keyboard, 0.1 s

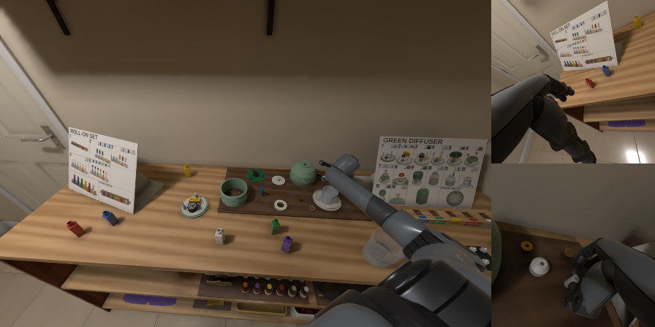R 455 591 594, 4 100 3, 70 -5 71, 1, tips 17 32 107, 25 56 108, 6 44 71, -13 40 62. L -548 320 72, -1 100 -1, 43 -1 -90, 96, tips 17 13 122, 29 -106 123, 6 -107 125, -18 -107 121. Base. Head -25 38. Camera 611, 0 62 79, 100 0 0

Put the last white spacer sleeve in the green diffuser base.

R> a1 r9 x1 middle 0 0 -1 ring 0 0 -1
